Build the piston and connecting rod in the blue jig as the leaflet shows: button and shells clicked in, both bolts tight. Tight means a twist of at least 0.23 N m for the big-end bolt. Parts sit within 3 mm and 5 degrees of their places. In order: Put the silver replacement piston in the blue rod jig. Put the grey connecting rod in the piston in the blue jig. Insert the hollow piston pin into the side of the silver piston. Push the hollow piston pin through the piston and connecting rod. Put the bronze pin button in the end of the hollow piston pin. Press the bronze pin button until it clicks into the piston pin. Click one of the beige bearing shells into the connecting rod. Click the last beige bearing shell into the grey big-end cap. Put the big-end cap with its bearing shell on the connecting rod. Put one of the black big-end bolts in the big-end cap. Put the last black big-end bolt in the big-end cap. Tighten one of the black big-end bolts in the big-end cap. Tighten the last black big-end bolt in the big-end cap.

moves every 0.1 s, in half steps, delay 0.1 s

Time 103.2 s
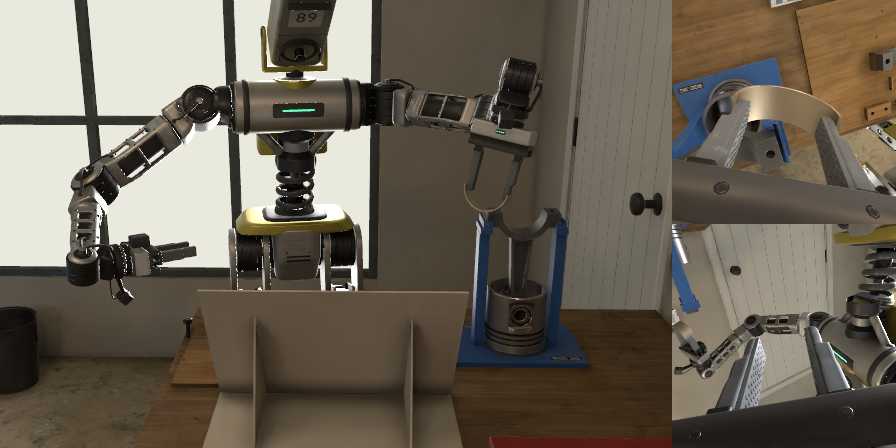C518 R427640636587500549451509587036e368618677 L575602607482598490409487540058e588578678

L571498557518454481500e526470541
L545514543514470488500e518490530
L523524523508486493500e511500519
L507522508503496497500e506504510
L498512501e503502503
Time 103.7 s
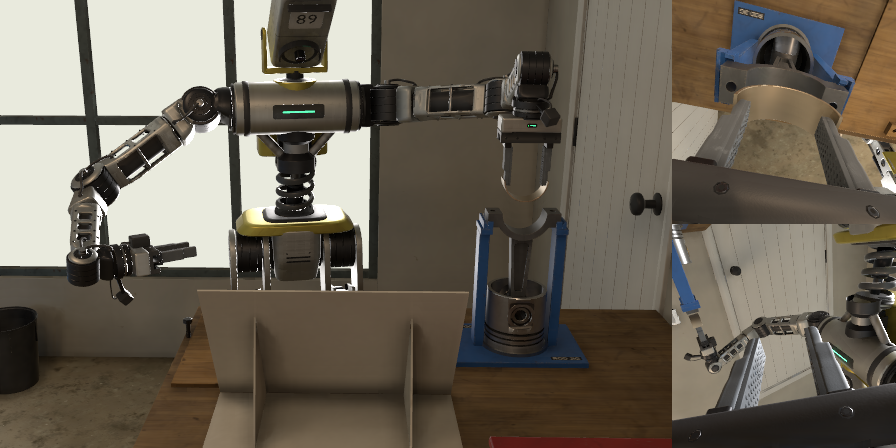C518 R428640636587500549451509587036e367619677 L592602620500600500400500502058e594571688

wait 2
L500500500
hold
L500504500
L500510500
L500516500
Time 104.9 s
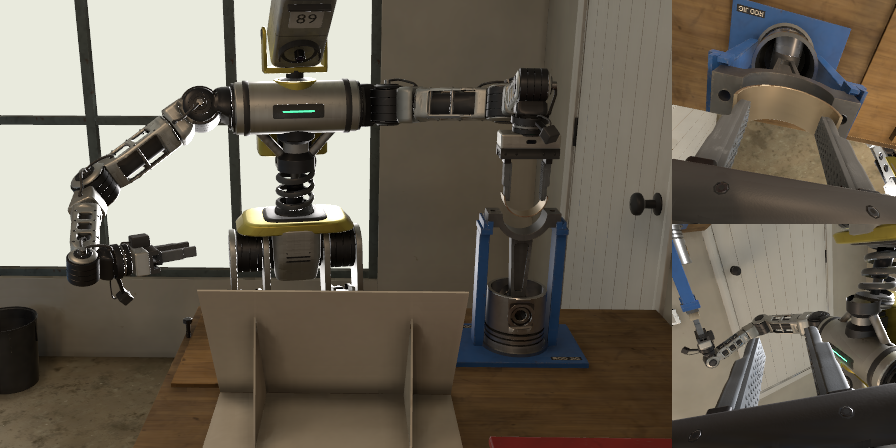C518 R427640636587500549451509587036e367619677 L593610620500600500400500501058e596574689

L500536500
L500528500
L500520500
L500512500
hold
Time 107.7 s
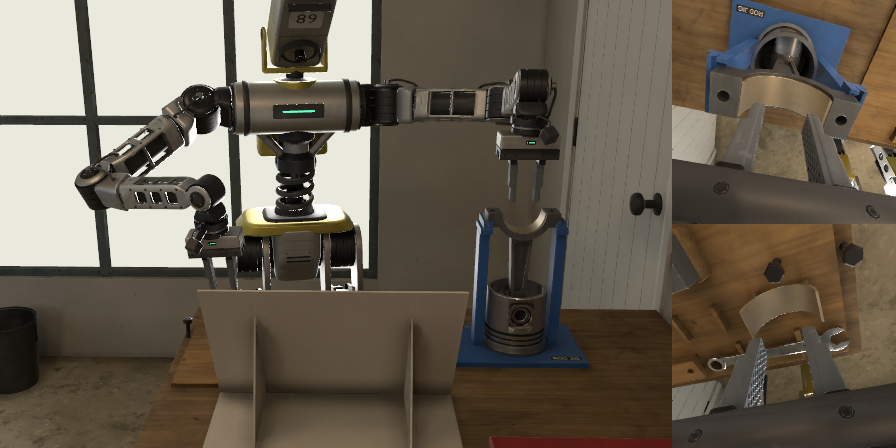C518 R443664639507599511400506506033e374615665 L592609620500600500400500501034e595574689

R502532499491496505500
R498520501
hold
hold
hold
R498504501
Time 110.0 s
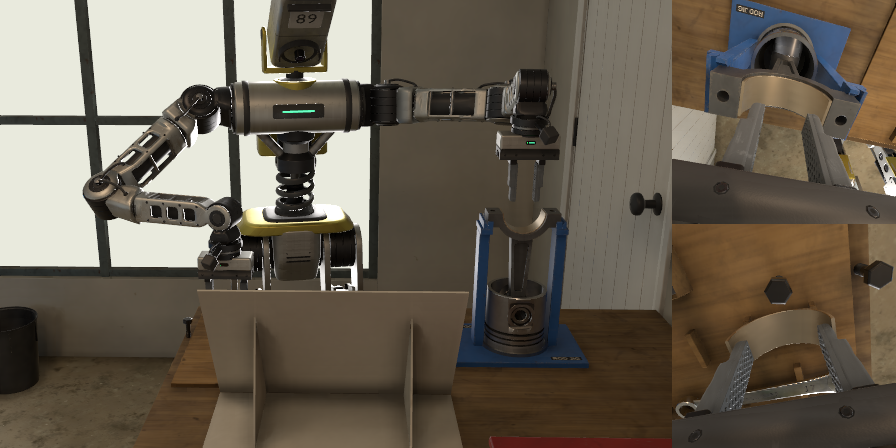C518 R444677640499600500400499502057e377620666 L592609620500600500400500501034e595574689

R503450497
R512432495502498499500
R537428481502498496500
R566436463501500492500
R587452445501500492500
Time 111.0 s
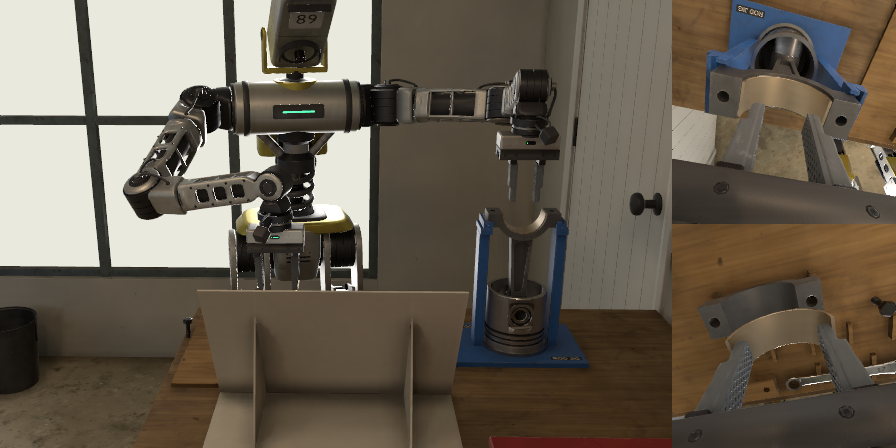C518 R475656621501600501400501501057e405614645 L592609620500600500400500501034e595574689

R521522487
R507522496
R502514499
R500506500
hold
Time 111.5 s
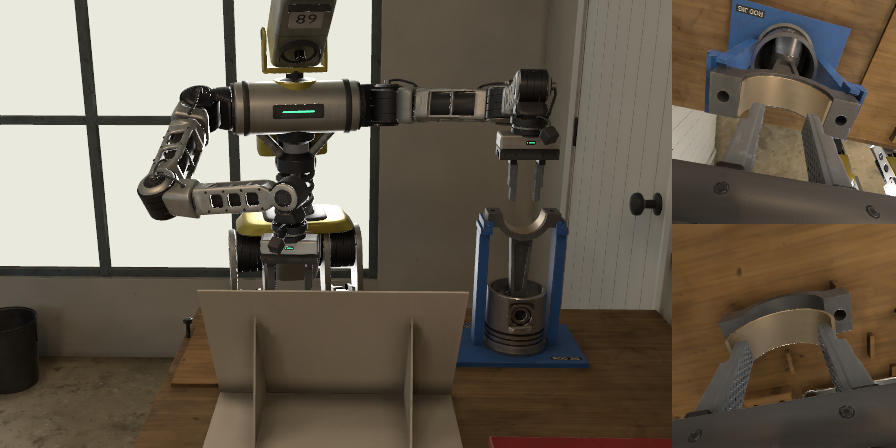C518 R479661618499600501400499501058e412613644 L592609620500600500400500501034e595574689

hold
R498504501
R498508501
R498512504499500498500
R498516504
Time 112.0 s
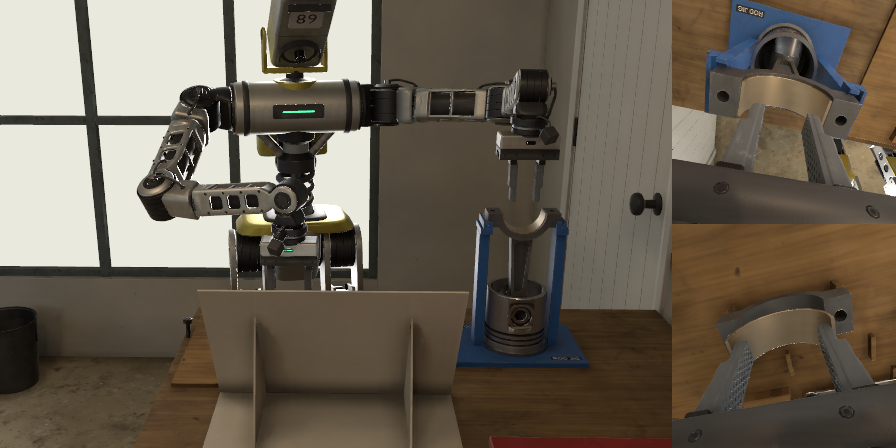C518 R479663618500600500400500501058e412614644 L592609620500600500400500501034e595574689

R498520504
R498518504
R498514504499500498500
R500510503
R498506501
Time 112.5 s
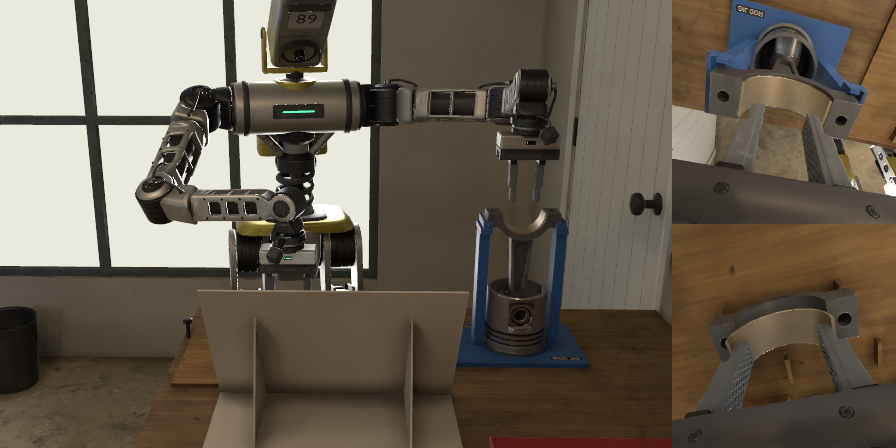C518 R478667619501600500400501501058e411616645 L592609620500600500400500501034e595574689

hold
hold
hold
R500504500
R502512499498502501500
R502524499
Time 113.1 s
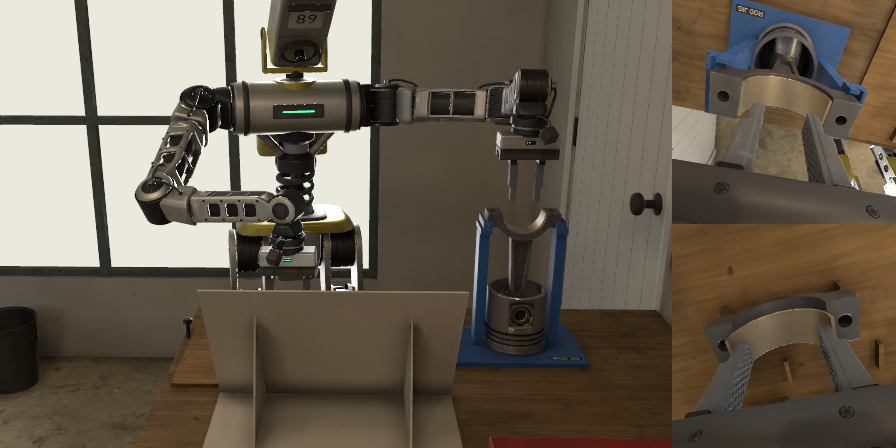C518 R478668619501600499400501502058e410617646 L592609620500600500400500501034e595574689

R501532502
R500530500
R500522500
R500514500
R500510500
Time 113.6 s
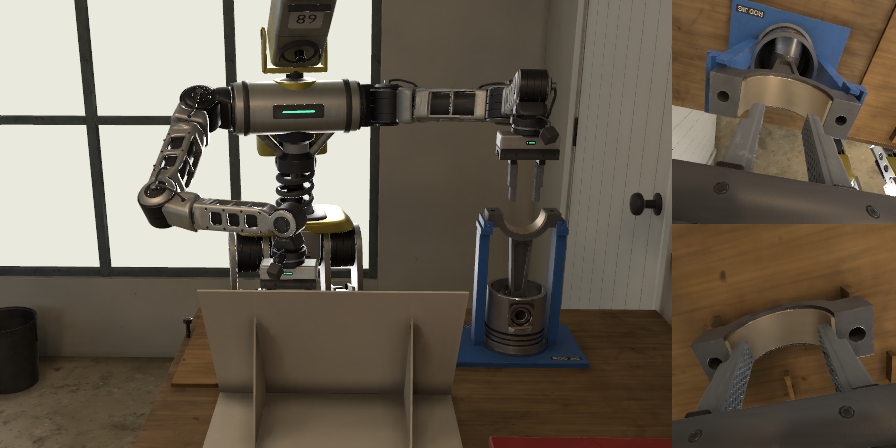C518 R478675619500600499400500502058e411619647 L592609620500600500400500501034e595574689

R500510500
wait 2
R500506500500500500490
R500502500500500500490
R501502502502500499490
R501500502502500499486
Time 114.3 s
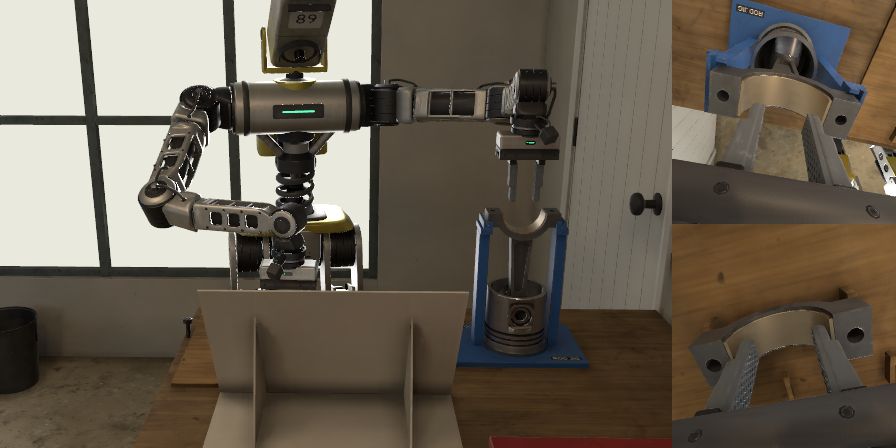C518 R478675619499600499400499502048e412619647 L592609620500600500400500501034e595574689

R500498500
hold
hold
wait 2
R500484500
R500466500498502501500
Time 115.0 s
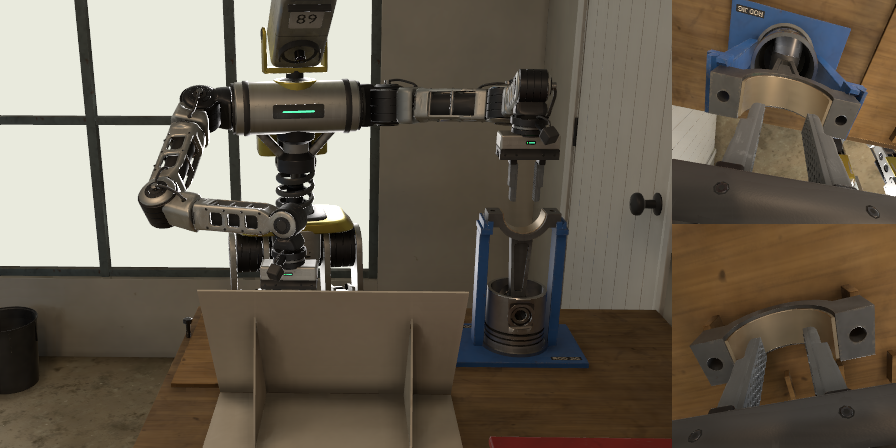C518 R478675619500600500400500502034e411619647 L592609620500600500400500501034e595574689

R502458499500518500500
R503460500500540500500
R504472502500562500500e508508503
R507486499500576500500e512518508
R508492501502582499500e514518509 Le500494503
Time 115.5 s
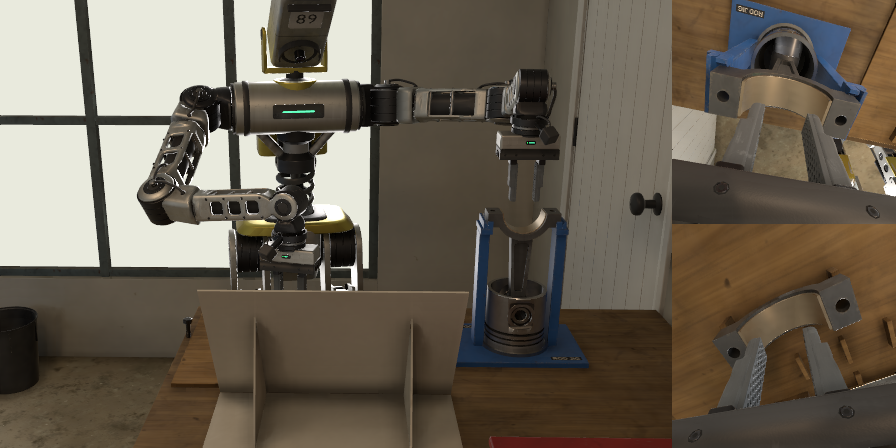C518 R479665619500600499405500530034e412617646 L592609620500600500400500501034e595574689

R507492499499584498500e512516508
R506492500499584498500
R507492502500584500500e507500499
R507492499502582499500e507496496
R507496499502578499500e503492495
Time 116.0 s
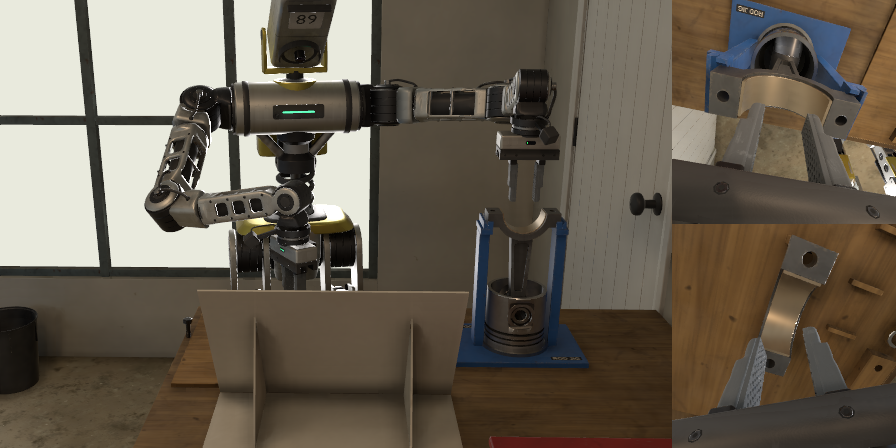C518 R481663620500600499461501592034e416620647 L592609620500600500400500501034e596574689

R506510500500560500500
R503524500500540500500
R501528502500520500500
R500522500
R500512500
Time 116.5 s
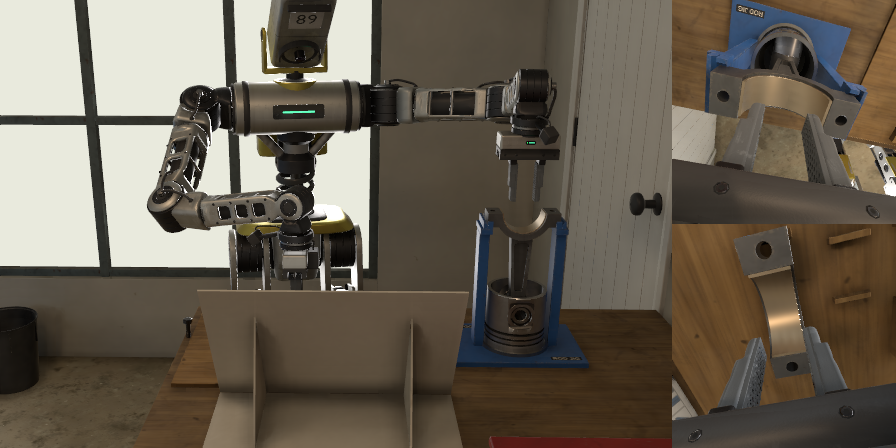C518 R482666619500600499501501600034e416622648 L592609620500600500400500501034e596574689

R500504500
hold
hold
R500500500500500500528
hold
hold
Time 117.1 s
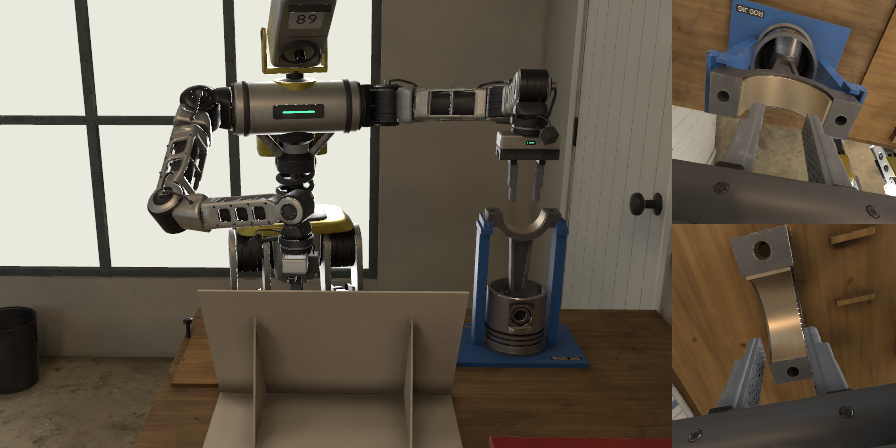C518 R482668619500600499501501600049e416622648 L592609620500600500400500501034e596574689

hold
R500506500
R502516499
R502530499
R500544500500502500500
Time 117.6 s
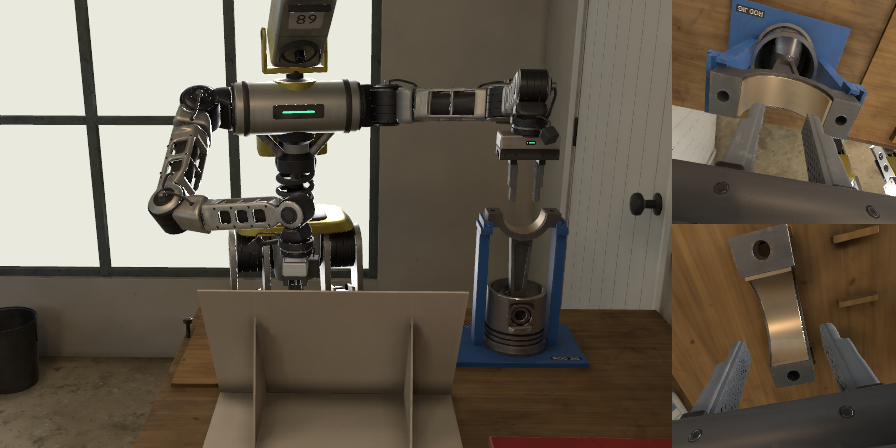C518 R482671619500600499501501600062e416623648 L592609620500600500400500501034e596574689

R500552500
R500554500
R500544500
R500530500
R500516500
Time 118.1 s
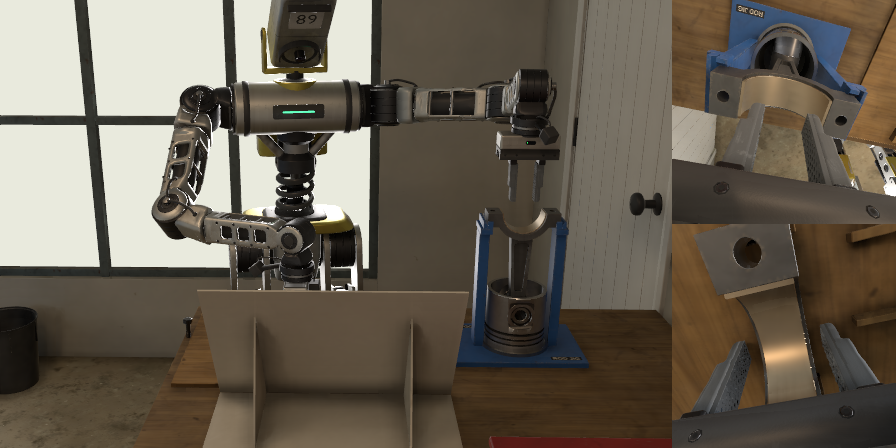C518 R482684619500600500502500600062e417627651 L592609620500600500400500501034e596574689

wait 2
R500500500
hold
R500500500500500500460
R500500500500500500460
R500500500500500500460
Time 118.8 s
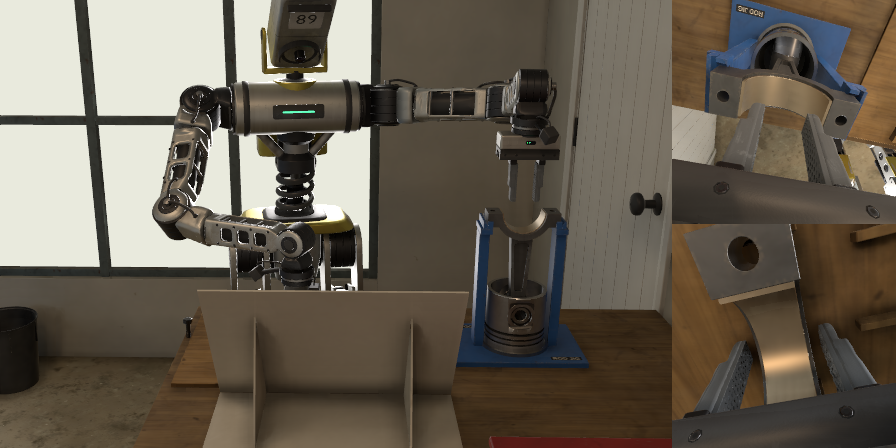C518 R482685619500600499502501600041e418627652 L592609620500600500400500501034e596574689

R500500500500500500490
R500500500500500500490
R500500500500500500490
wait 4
R500488500 L482496489490498504528
R500474500 L459492475477492504500
R502442499 L429490456460480506500
R502420499502500499500 L406494441446470508500
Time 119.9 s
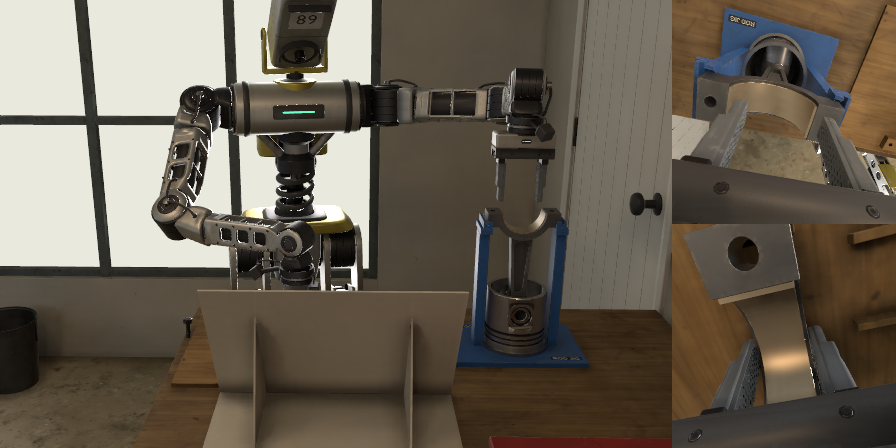C518 R482683619500600500502500600042e417627651 L588609617499600492400498499062e596574691

R508412501510506494500 L398506438439460519500e515522527
R520422504524514487500 L396520442438456533500e518530530
R535442509537520478500e513488494 L394540457443464547500e516544534
R545458512547526472500e530504501 L388556475449478558500e513552536
R549462510553530470500e534510505 L388566502462494563500
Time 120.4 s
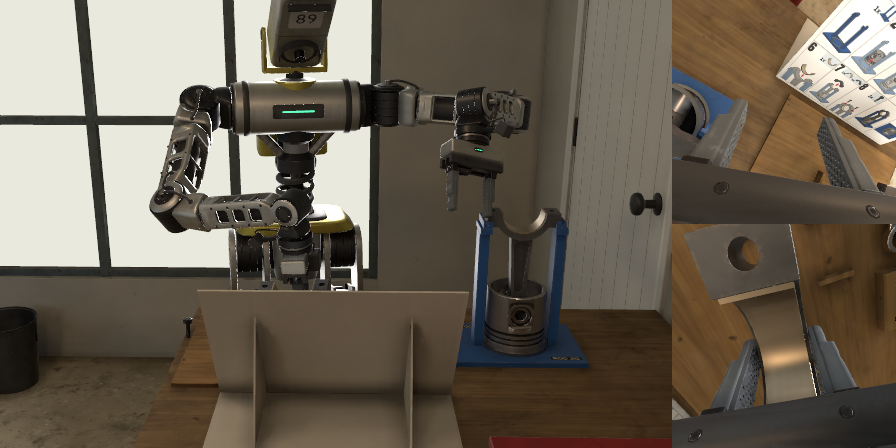C518 R486665620512598516510483598042e418621648 L561613602490580441409468472062e600582697

R549460510555532468500 L392570525469508565500
R546460507553532470500 L402568546473516563500
R546460507553530470500 L414564562476520564500
R548458506555530468500 L436552567478520557500
R548458503555530468500 L460538561480514550500
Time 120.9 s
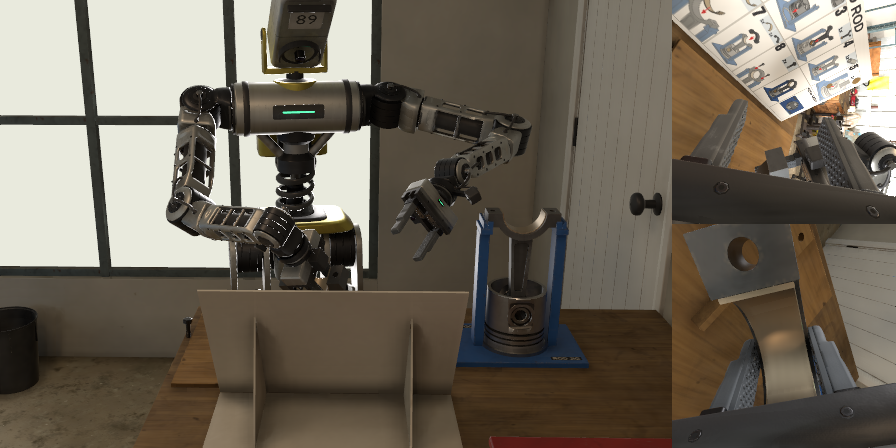C518 R499656623548571552523433570042e426624649 L533630610448542426444417492062e603596709

R544458502550528469500 L476526558485514550500
R541460501547528472500 L479520564489524552500
R540460500547528472500 L474518565501534547500
R540458500550528472500 L470522563516542539500
R533464498543524476500 L469514540517534525500
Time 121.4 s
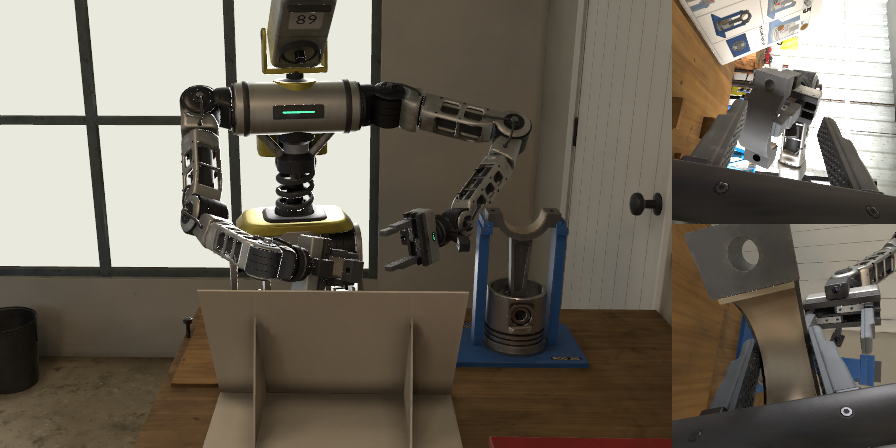C518 R513644623580520556510402520042e433631656 L524639628420502440492401507062e602594707

R521474497530516482500 L468508512509520511500
R511484498515508490500 L471502494504508502500
L477500489
L485498492500500500500
hold
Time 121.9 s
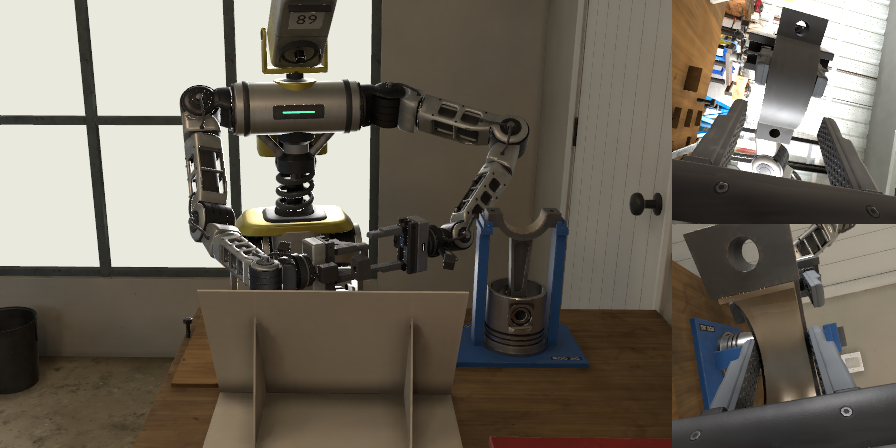C518 R517640622587500549500400500042e435634659 L518640631413500451500400500062e600595702

hold
hold
hold
L493500498
L488500495499498498500
L479500492
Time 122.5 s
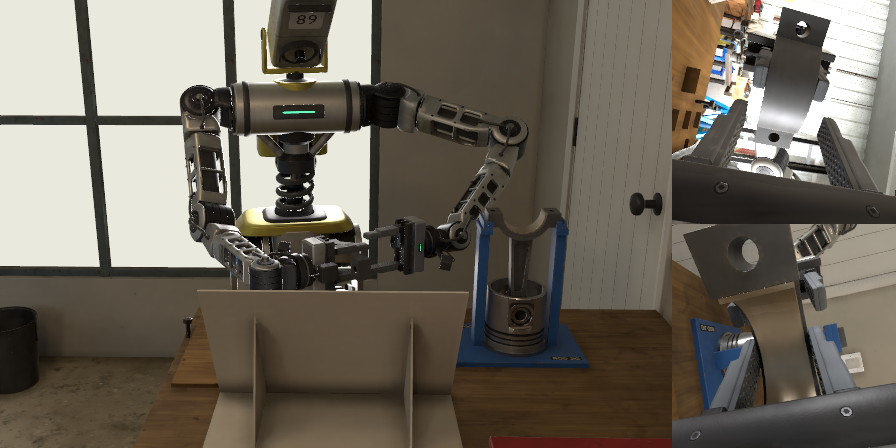C518 R517640623587500549500400501042e435634659 L516640630413500451500400500062e600596701

L474500488
L477500489
L482500492
L490500495
hold
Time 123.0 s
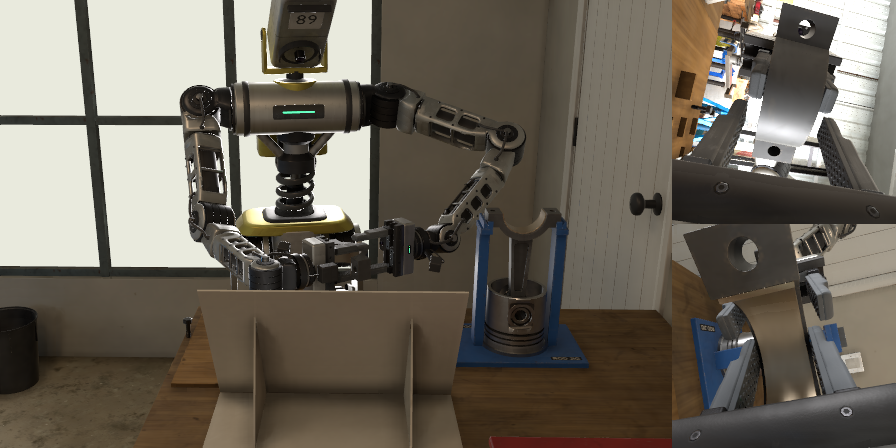C518 R517640622587500549500400501042e435634659 L510640627413500450500400501062e598598698

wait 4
L500498503
hold
hold
hold
L500500500500500500460
L500500500500500500460
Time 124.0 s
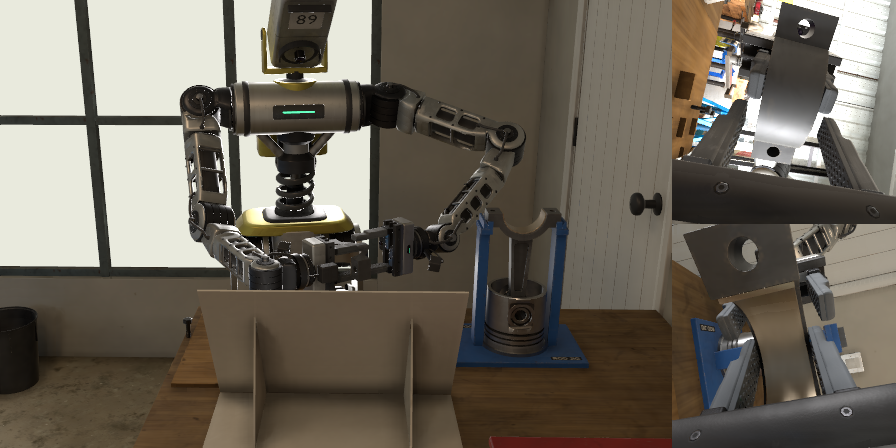C518 R517640622587500549500400501042e435634659 L510640627413500450500400501062e598598698

L498498501500500500460
L498498501500500500490
L498498501498500501490
L500500500498500501490
hold
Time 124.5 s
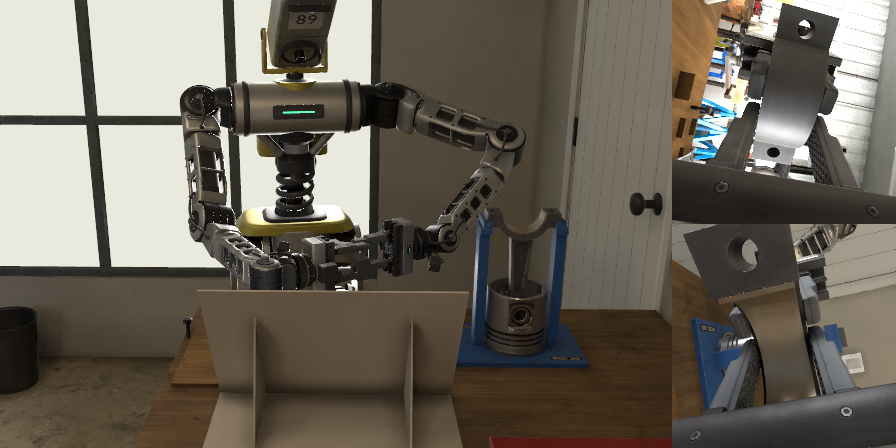C518 R517640623587501549500400501042e435634659 L510640627413500450500400501042e598599698

hold
L498498501
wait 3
R501498502502500499518
hold
R498504501
hold
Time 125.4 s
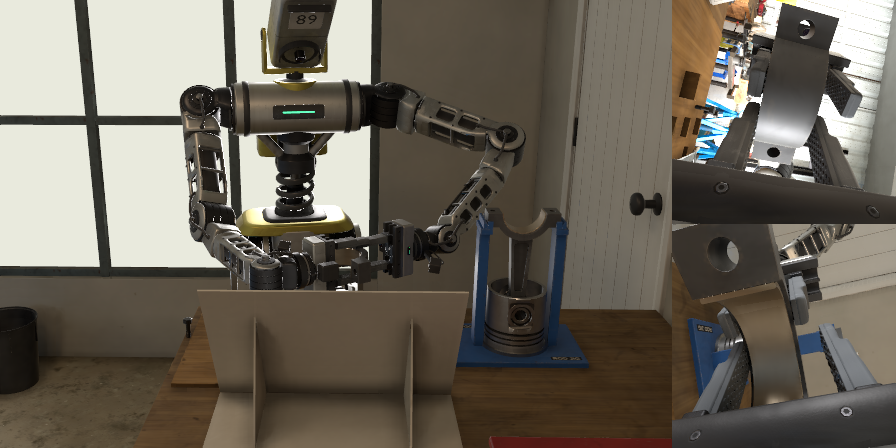C518 R517639622587500549499400501060e435633659 L510642627414501450499400499042e598599698

hold
hold
hold
hold
hold
R478500490 L512494508
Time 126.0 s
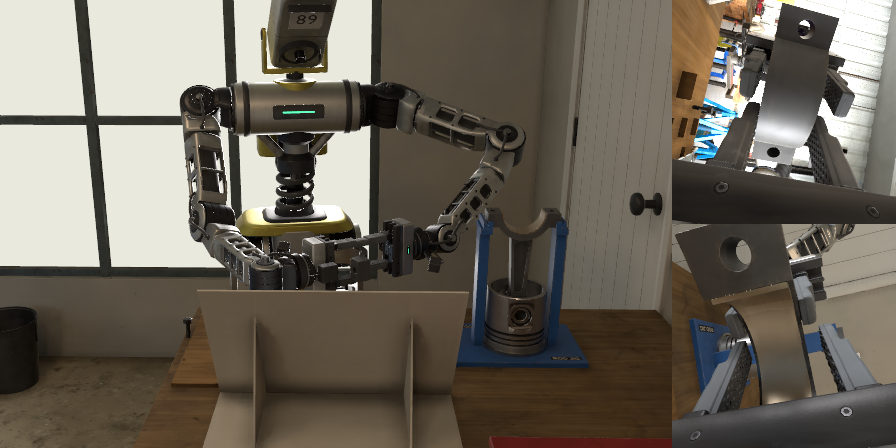C518 R517640622587500549499400500060e435634659 L510641627413500450499400500042e598599698

R456500477 L529494515497500500500
R454500474 L547488512503492495500
R463500479 L559476501512482489500
R478498487 L567458473524468482500
L567442449534458475500
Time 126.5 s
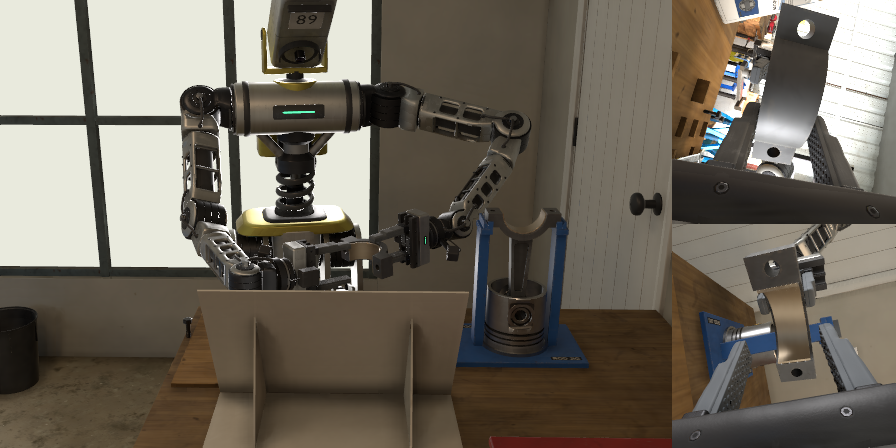C518 R507640617587500549500400500060e431632656 L522638628419511442492401491042e602593706

L568432438537452473500
L571432438536450471500
L579426444533450471500e498440494
L585422455532452472500e492446488
L587422469532458472500e489448481
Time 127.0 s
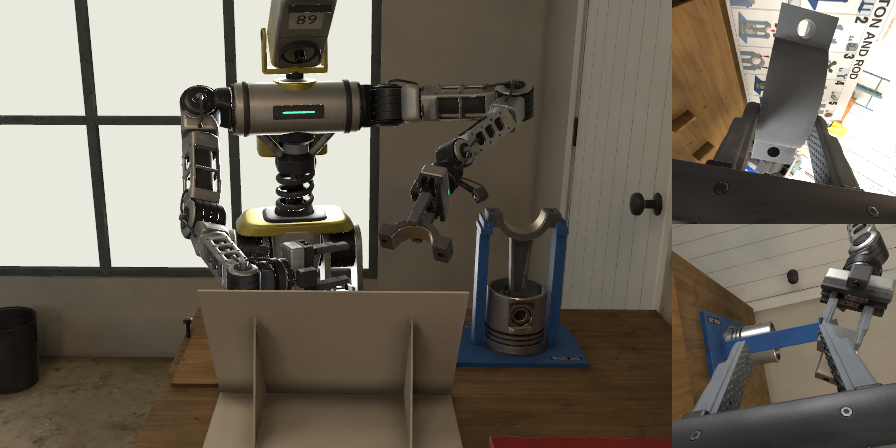C518 R507640617587500549500400500060e430631655 L544620612466559427480420444042e604573709

L591418476530464474500e483446475
L593418491533470477500
L595420505537474481500
L593426522542478487500
L593434536550484493500
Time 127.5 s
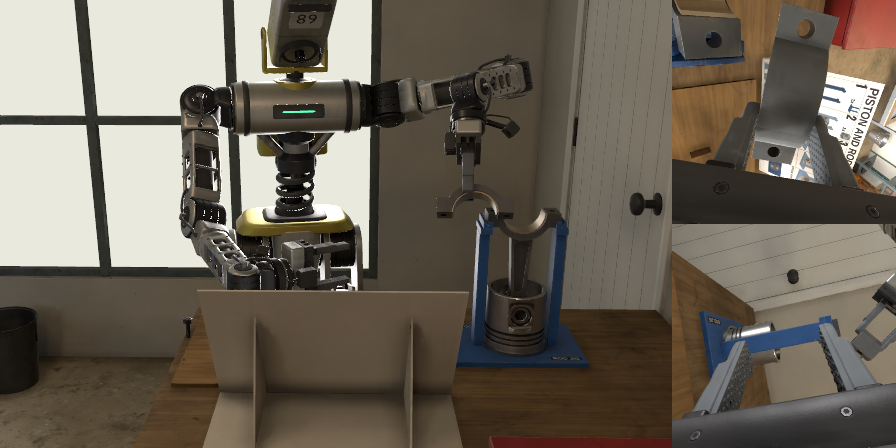C518 R507640617587500549500400500060e431631655 L566603611497585447486447416042e601562705

L591450553557486498500
L584464562558486502500e479470476
L566482557548488503500e483480478
L545496543534492502500e490492482
L524512521518496500500e496502490
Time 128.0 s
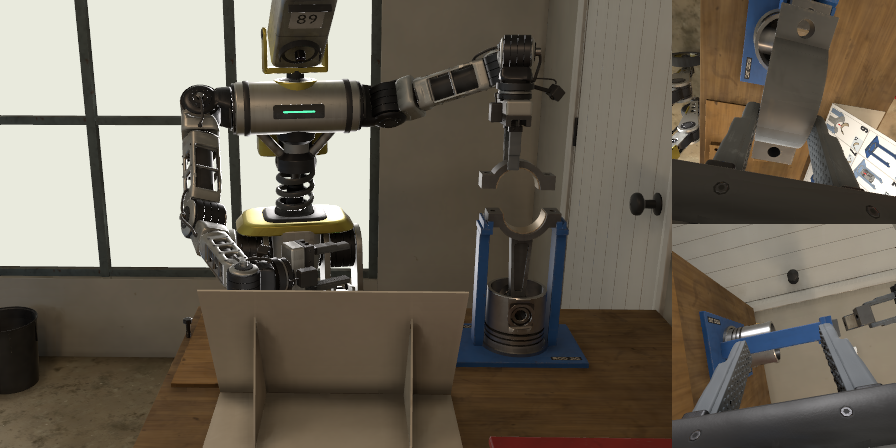C518 R507640617587500549500400500060e431631655 L587595626499600494498494400041e596554700

L510520502e499504493
L502512496e499502496
Le499498498
L500492500
L500492500500500497500
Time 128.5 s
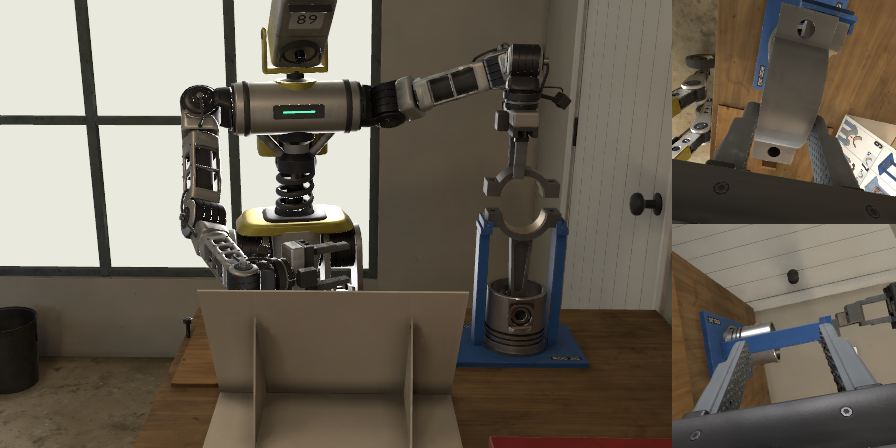C518 R507640617587500549500400500060e431631655 L589599627499600500499500400042e596555698

hold
L499494498
L498498491
L498504483502500499500
L499508472502500496500
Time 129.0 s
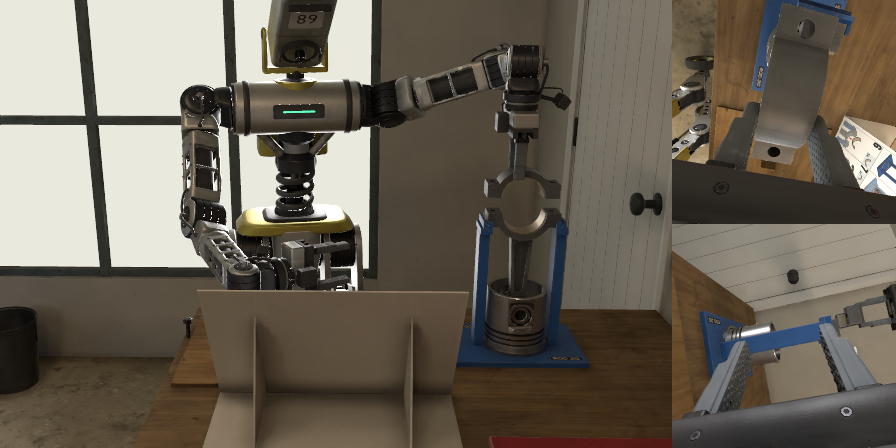C518 R507640617587500549500400500060e431631655 L589599626500600500499500400042e595555697

L499512469502498496500
L499512480
L499512493
L500510500
L498506501
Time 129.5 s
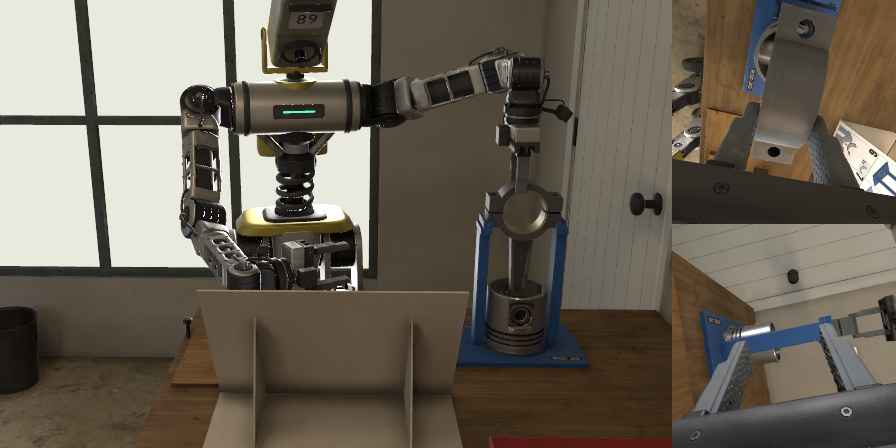C518 R507640617587500549500400500060e431631655 L589605620501600501500501400042e592556691

hold
hold
L500504500502500499514
hold
hold
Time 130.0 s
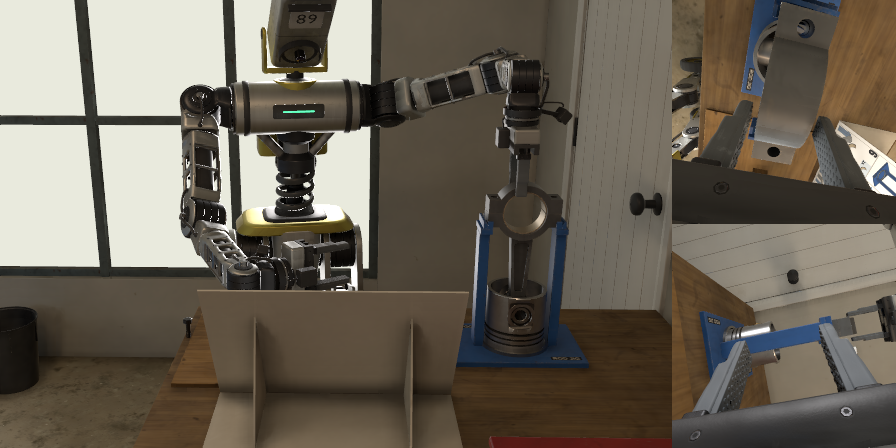C518 R507640617587500549499400500060e431631655 L589605620501600501500501400056e593557691

L501502502
hold
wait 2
L500478500
L500456500
L498452501
